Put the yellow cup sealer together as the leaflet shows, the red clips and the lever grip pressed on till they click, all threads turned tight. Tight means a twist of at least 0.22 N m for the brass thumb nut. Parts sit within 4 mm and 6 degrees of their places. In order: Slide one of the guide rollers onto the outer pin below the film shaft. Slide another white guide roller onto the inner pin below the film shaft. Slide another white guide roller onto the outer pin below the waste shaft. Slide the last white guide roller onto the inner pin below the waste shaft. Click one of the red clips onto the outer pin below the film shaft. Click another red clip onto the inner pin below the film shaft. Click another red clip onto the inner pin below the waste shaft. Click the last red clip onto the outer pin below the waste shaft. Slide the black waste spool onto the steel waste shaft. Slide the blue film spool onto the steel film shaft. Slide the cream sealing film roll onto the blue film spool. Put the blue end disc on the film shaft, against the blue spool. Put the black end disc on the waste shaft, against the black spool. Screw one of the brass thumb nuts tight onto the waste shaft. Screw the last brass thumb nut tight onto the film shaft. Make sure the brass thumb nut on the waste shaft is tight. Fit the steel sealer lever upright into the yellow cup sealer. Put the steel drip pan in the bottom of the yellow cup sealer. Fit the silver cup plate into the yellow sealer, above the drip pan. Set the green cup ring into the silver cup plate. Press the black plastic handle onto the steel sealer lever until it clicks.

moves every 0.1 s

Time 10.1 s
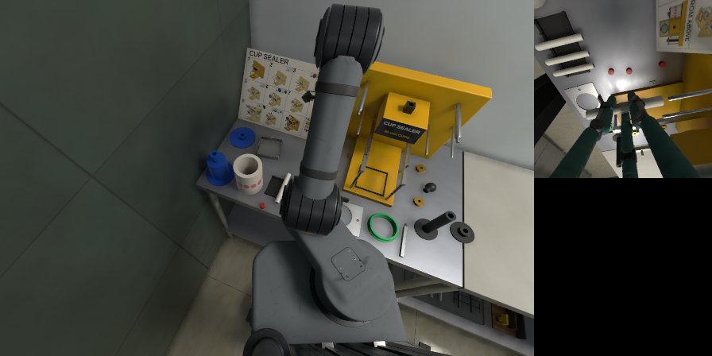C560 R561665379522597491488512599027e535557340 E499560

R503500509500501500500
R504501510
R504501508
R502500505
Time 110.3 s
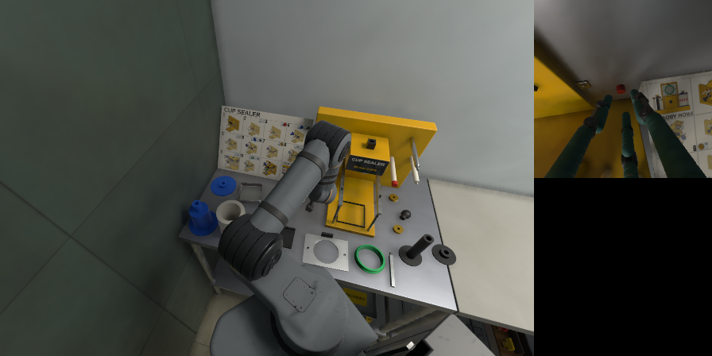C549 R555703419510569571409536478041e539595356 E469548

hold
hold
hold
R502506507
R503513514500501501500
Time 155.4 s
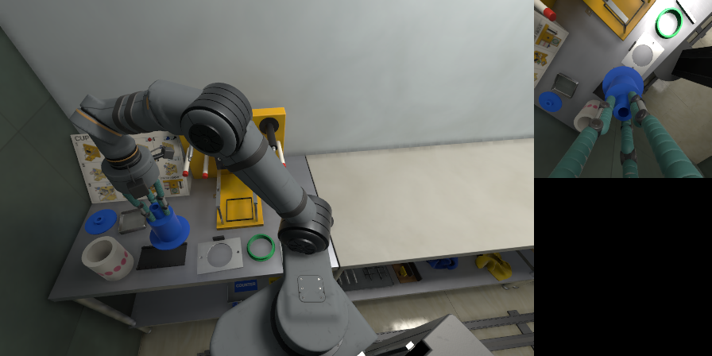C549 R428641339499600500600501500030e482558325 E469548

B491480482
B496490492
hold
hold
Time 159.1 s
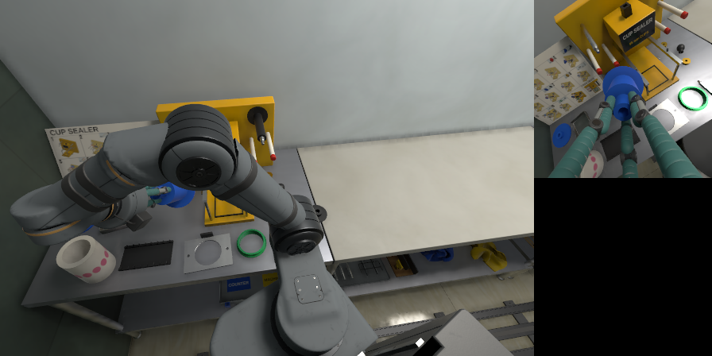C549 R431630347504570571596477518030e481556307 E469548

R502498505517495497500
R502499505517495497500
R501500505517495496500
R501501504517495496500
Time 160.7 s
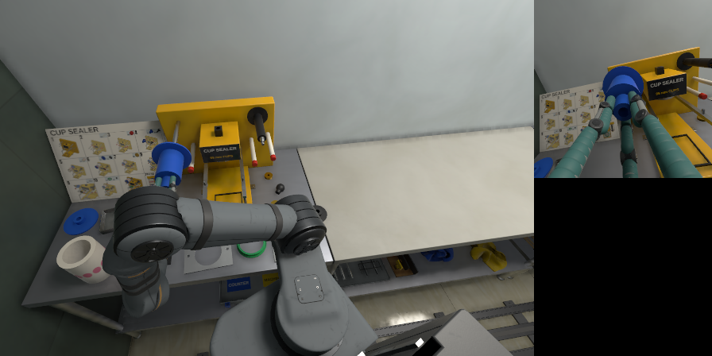C549 R431635359486501599586451512030e462580293 E469548

R500499500
hold
hold
hold
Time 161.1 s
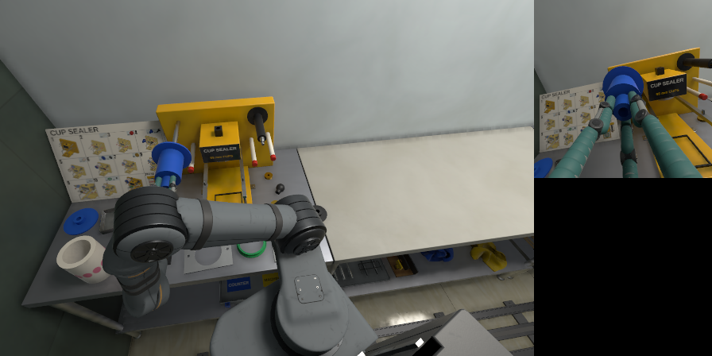C549 R431635359486500599586450512030e461580293 E469548

R500499506
R500498512
R500498515
R499499514
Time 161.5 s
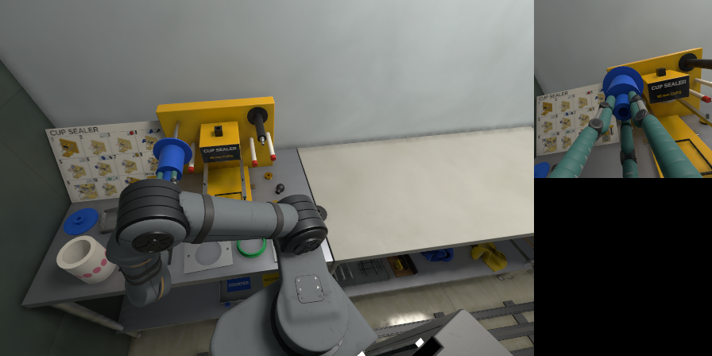C549 R431634364487500599586450512030e461580296 E469548

R499500511
R499500509
hold
R500500502
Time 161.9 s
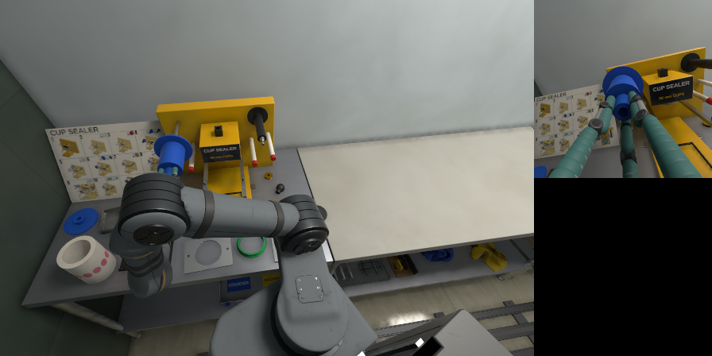C549 R431634367486500599586450512030e461580299 E469548

hold
hold
R498499511
R497499523
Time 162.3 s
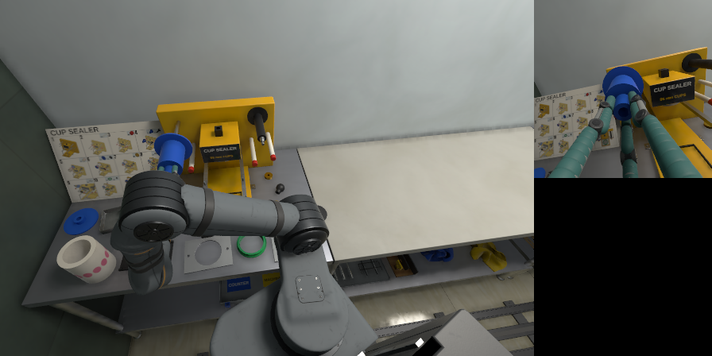C549 R430634370487500599586450512030e461580301 E469548

R497500530
R496500531e504503523
R496500531
R496500531
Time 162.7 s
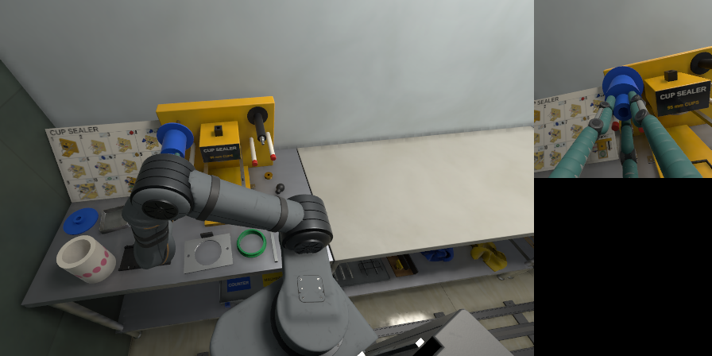C549 R428634384486500599586450512030e462580311 E469548

R496500531
R496500531
R496500531
R497500529
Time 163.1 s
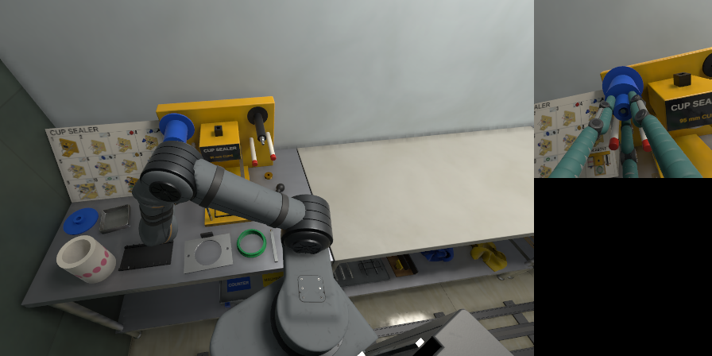C549 R426634397486500599586450512030e463582321 E469548

R498500523
R499500516
R500500511
R500500509
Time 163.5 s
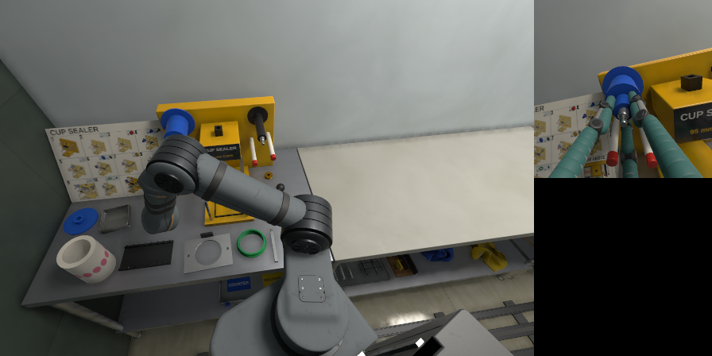C549 R425634404486500599586450512030e463583326 E469548

R501500506
hold
R501500502
hold
R501500502500500500514
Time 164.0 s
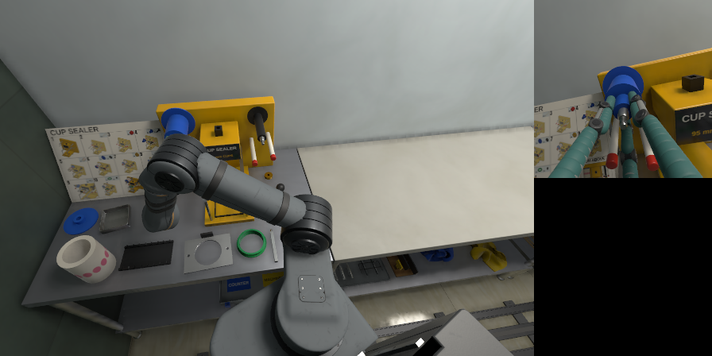C549 R425634405486500599586450512030e463583327 E469548

hold
hold
hold
hold
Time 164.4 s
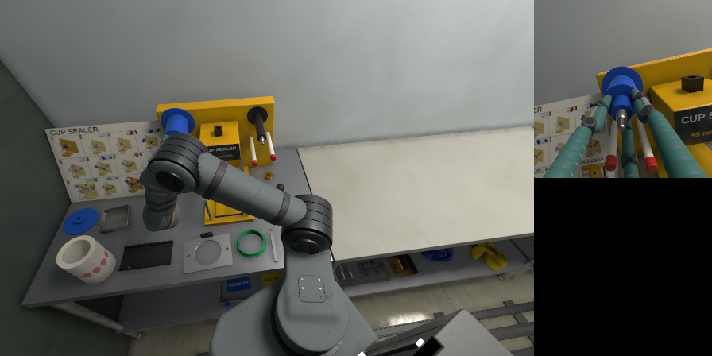C549 R426634405486500599586450512044e464583327 E469548

hold
R500500497
R502500484
R504500469
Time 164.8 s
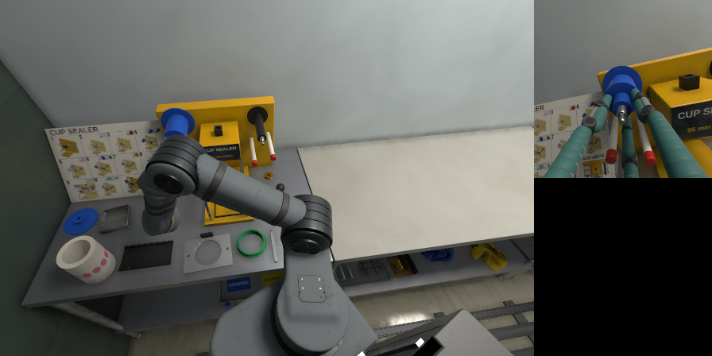C549 R426634400486500599586450512044e463582325 E469548

R505499456
R505499450499501501540e497493465
R496497450494502501540e502486465
R487495454488504502540e504479471
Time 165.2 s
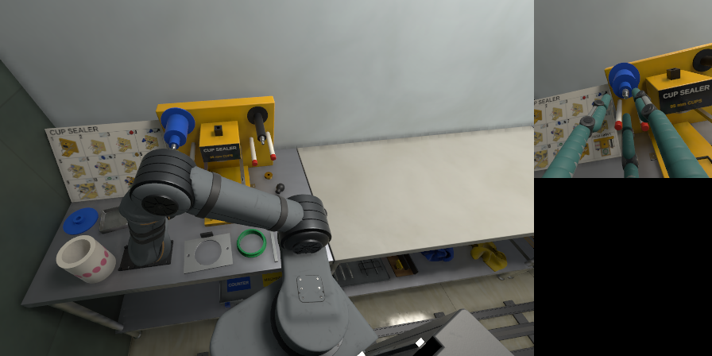C549 R426633380487506599587452514051e463578311 E469548

R479497459484505503540e503478478
R475499463482505503540
R474501466481504503540
R474503468481504503540
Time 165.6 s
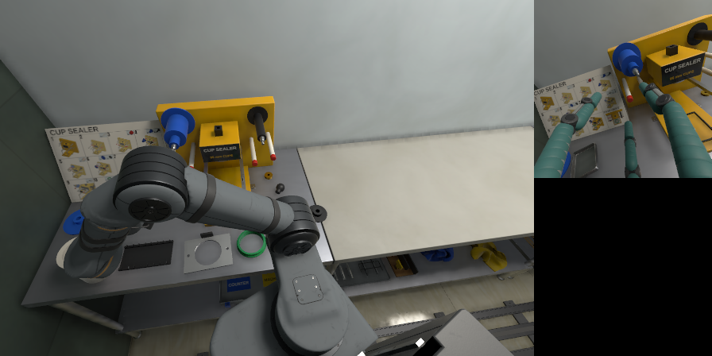C549 R416633364493532594590461520085e463570304 E469548

R474504470482504503540
R474505471482503503537
R474506472482503503500
R474507473482503504500
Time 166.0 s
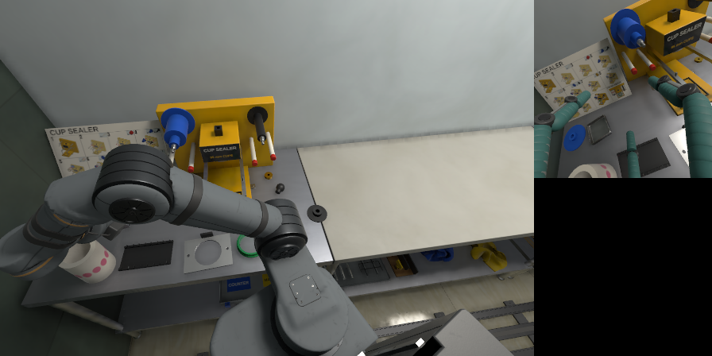C549 R404635351496557582593471524121e459567302 E469548

R473508474482504504500
R473510476482504504500
R473512477482503503500
R473512478482503503500e484509504
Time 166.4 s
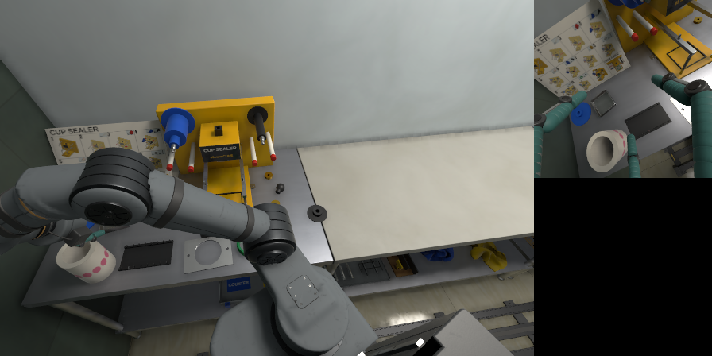C549 R392640340498577564595482525127e451569301 E469548

R473513480482503504500e483512506
R473515481482504504500
R473517482482504504500
R472518483481503504500
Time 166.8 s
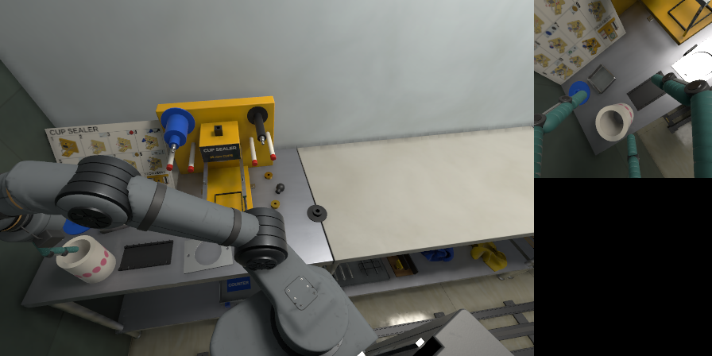C549 R380646331497591541597493522126e443574304 E469548

R472519485481503504500
R472520487482504504500
R471523488482504503500
R472525490483503503500
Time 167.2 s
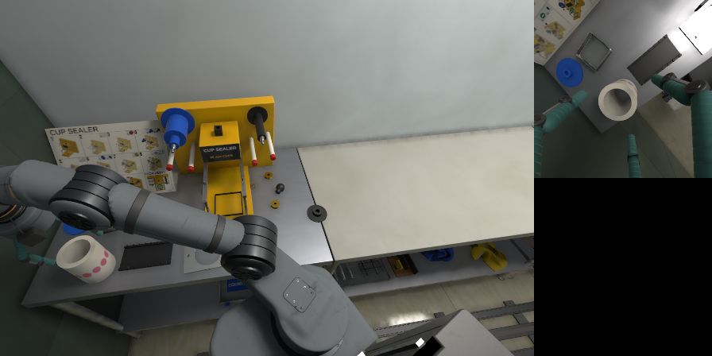C549 R368655325494599515598503517126e432584308 E469548

R479527495487503503500
R487526499492502502500
R494520501
R498513501
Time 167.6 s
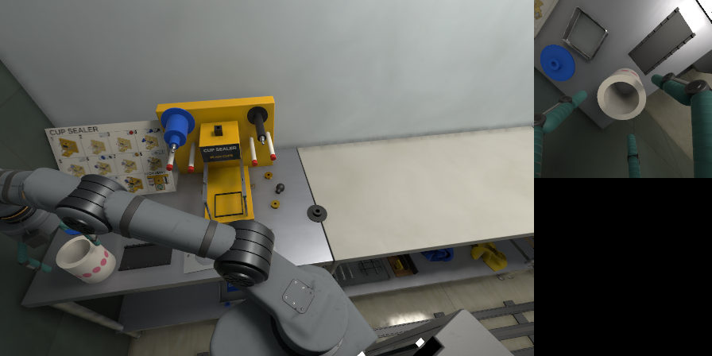C549 R362665324493600505599507514127e426593311 E469548

R500506501
hold
hold
hold
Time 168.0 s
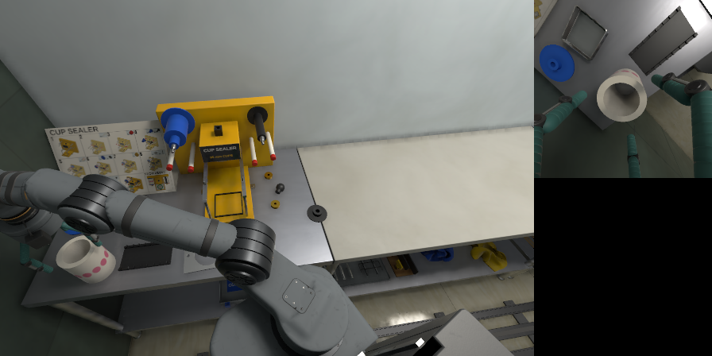C549 R362666324492600505599507515126e426593312 E469548

R498511500
R497522500500501500500
R497526500e496517502
R497525501e497519503
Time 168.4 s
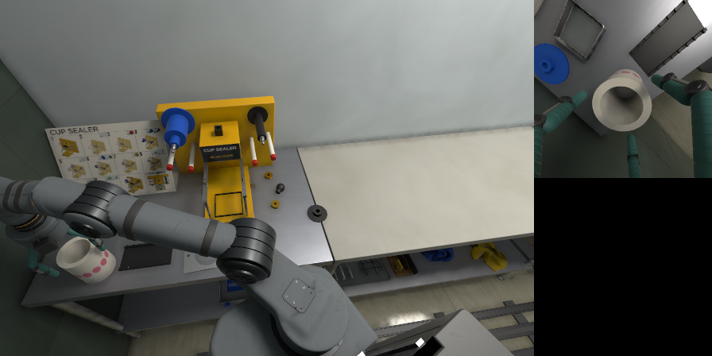C549 R361675324493600505599507514127e425598312 E469548

R498523501
R498522502
R499517501
R499511501
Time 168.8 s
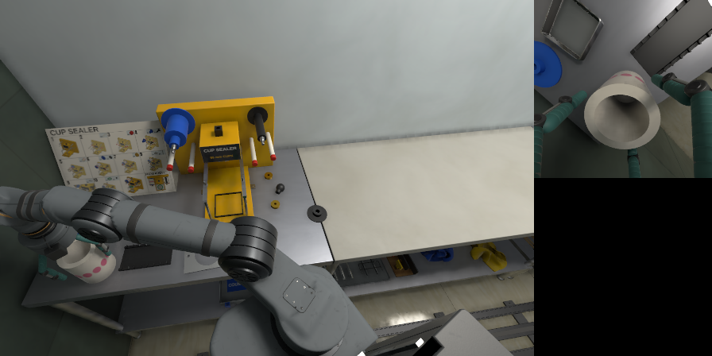C549 R361683325492600505599507514127e425605313 E469548

R500505500
hold
R500500500
R500500500500500500460
R500500500500500500460
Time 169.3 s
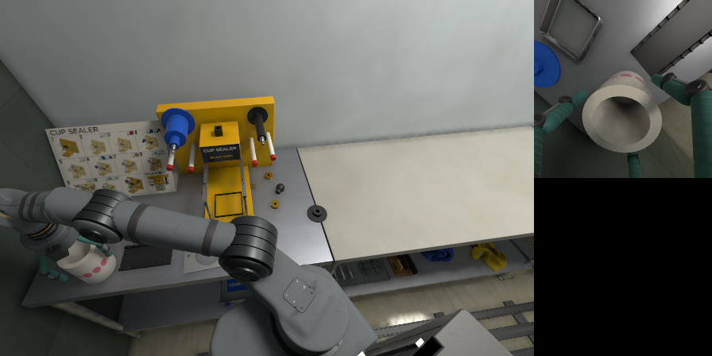C549 R361684325492600505599507514126e424605313 E469548

R500500500500500500460
R500500500500500500460
R500500500500500500460
R500500500500500500460
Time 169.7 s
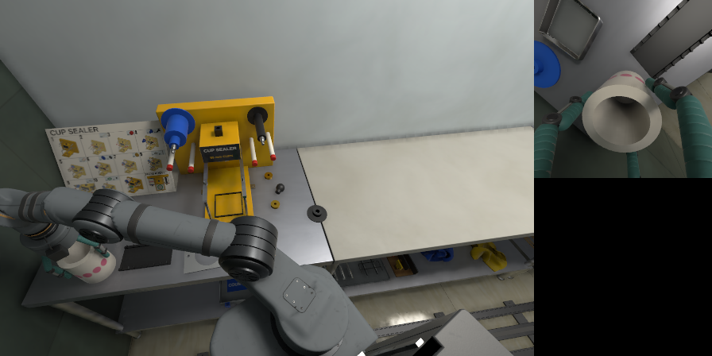C549 R361684325492600505599507514106e424605313 E469548

R500500500501500500460
R500500500501500500460
hold
hold
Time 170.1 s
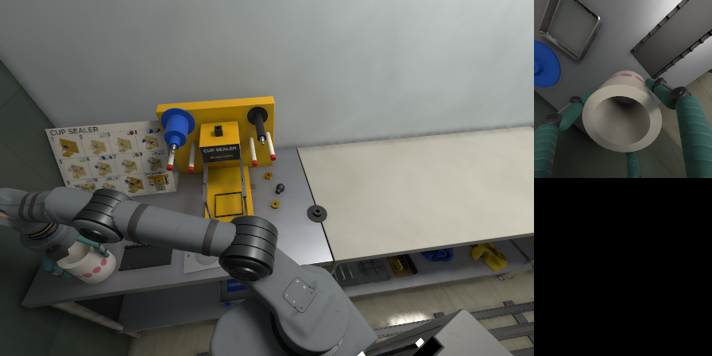C549 R361684325492600505599507514105e425605313 E469548

hold
hold
R501485500
R504469497501499499500
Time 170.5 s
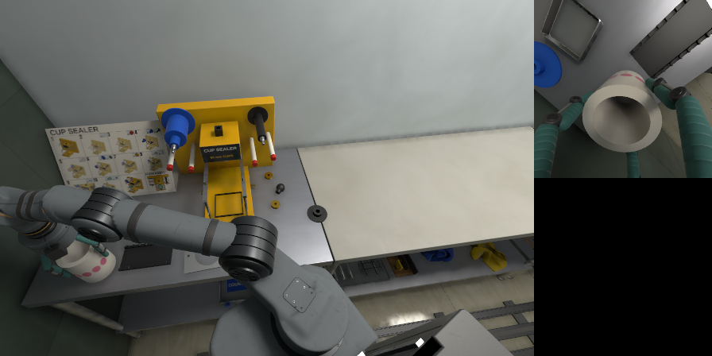C549 R361681325493600505599507514105e425604313 E469548

R510457489504498498500
R518454481508496497500
R524457477512493496500
R529464478515492494500
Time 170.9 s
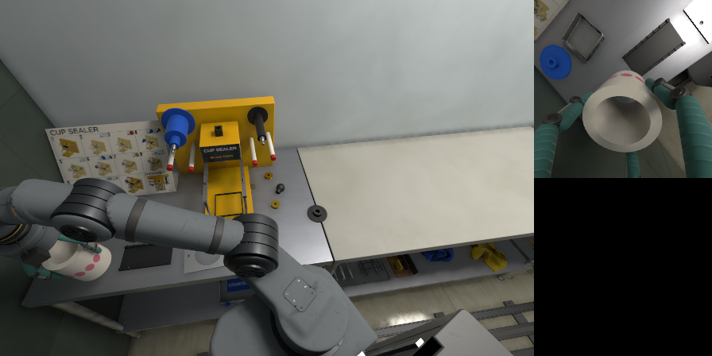C549 R369663317496598519598499522105e430589306 E469548

R530469482516492493500
R530471487516492493500
R529473492516492493500e515482477
R529474495516492493500
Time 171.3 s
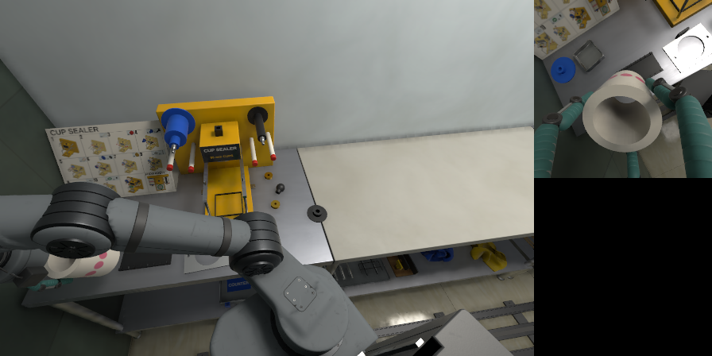C549 R382652312502591542593484532105e437578294 E469548

R528476499516492492500
R527478502516492492500
R526480505516492493500
R526480508516492493500
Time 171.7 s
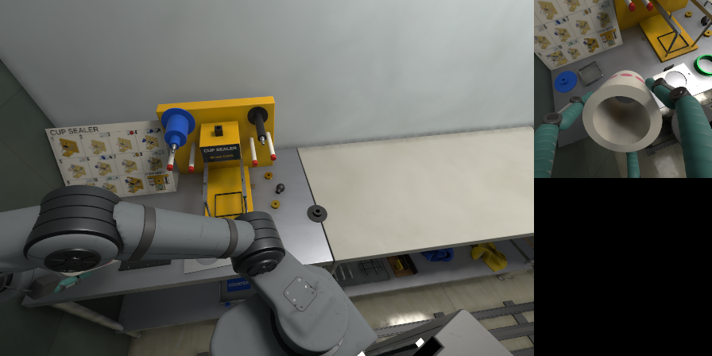C549 R394643314504578562586466537105e444572287 E469548

R526482512516492493500
R526484515516492493500
R525485519516492493500
R524486522516492493500
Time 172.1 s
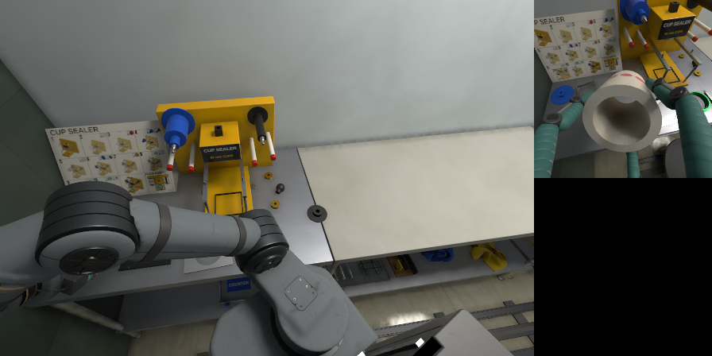C549 R405636321501561579577449538105e451567285 E469548

R524488525516492493500
R523490528517492493500e515499504
R522492532517492493500
R523494535516493493500
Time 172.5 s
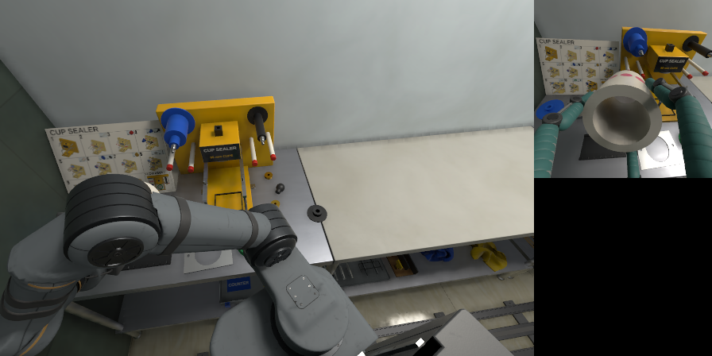C549 R415633334495539592567433532105e458566286 E469548

R522495538516493493500
R521496541516492493500
R520499545516492493500
R520501548515493494500
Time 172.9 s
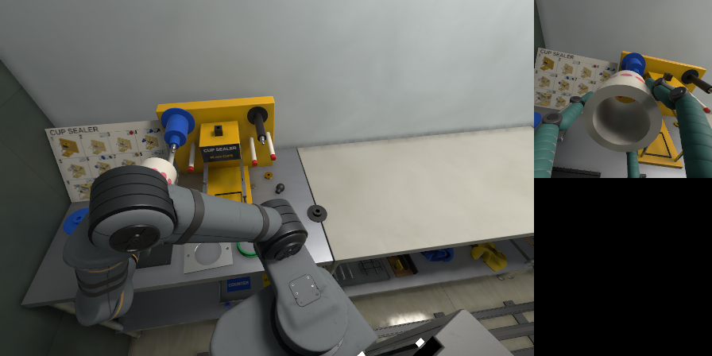C549 R423632353486517597556421523105e461568291 E469548

R518503550514494494500
R515505550512495494500
R510505544509497496500
R504503535505498498500e500512527
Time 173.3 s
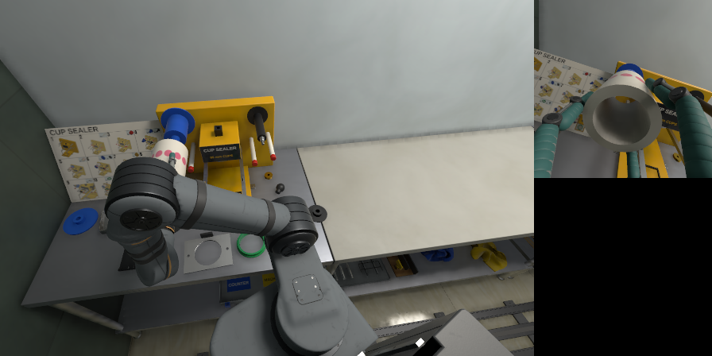C549 R429634373478503598549414514105e459574302 E469548

R501500522
R500498512
R499498505
hold
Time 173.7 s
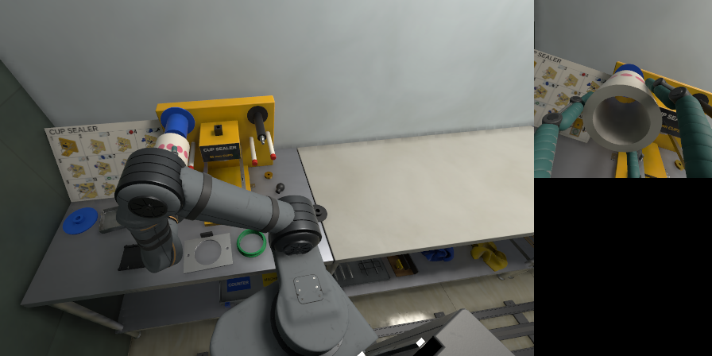C549 R428634378478503598549414514105e460575308 E469548

hold
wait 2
R501498500501500500500
R501499502
R501499507
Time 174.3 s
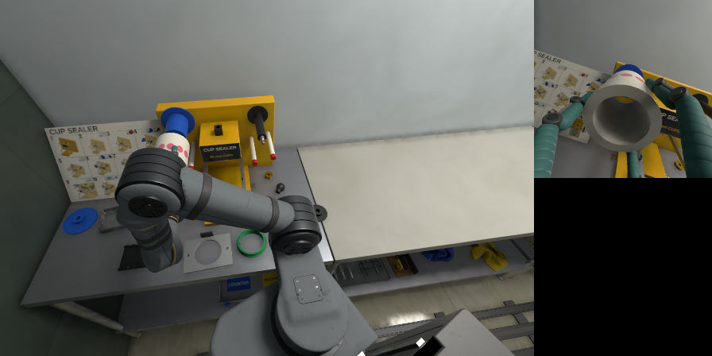C549 R428634379478503598549414513105e460575308 E469548

R500499512
R499500514
R499500515
R498499515
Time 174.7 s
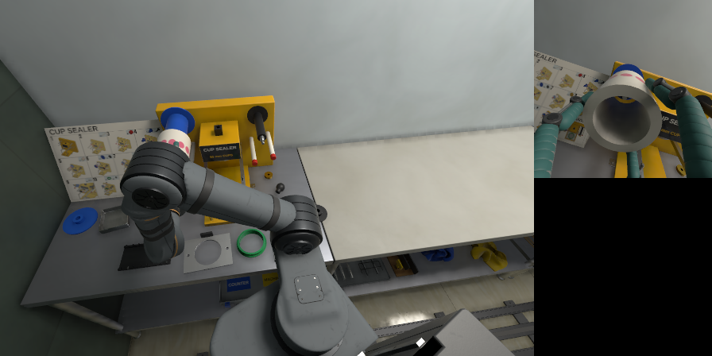C549 R428634384478503598549414513105e460576313 E469548

R499498513
R499499510
R500499507
hold
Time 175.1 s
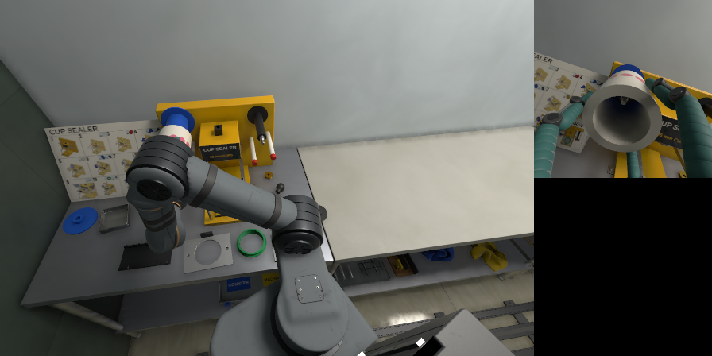C549 R428634389478503598549414513105e461576317 E469548

hold
hold
hold
hold
R500498499
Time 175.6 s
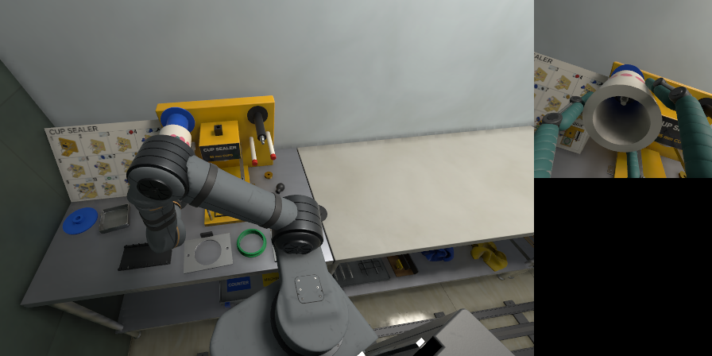C549 R428634389478503598549414513105e461576317 E469548

hold
R500499499
hold
hold
R498499513
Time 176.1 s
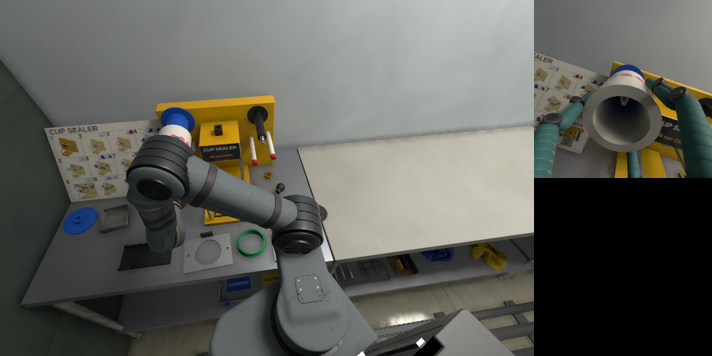C549 R427634389478503598549414513105e461576317 E469548

R497499526
R497499535
R496499534
R497498529
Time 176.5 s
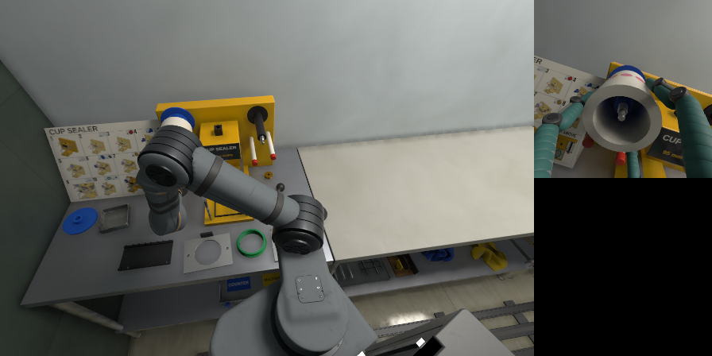C549 R426634402479503598549414513105e462577326 E469548

R497498522
R498499517
R499499512
R500498506
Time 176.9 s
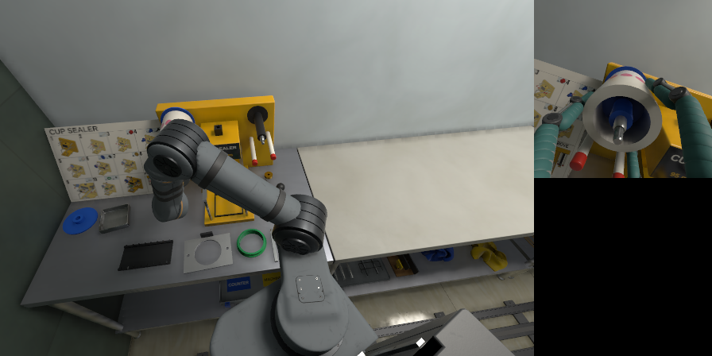C549 R425634410479503598549414513105e464578332 E469548

hold
R500498499
hold
R500500500500500500513
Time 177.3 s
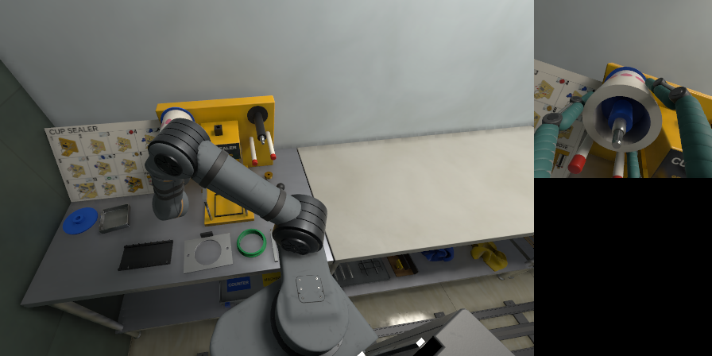C549 R424634411478503598549414513105e464578332 E469548

hold
hold
hold
R500501498
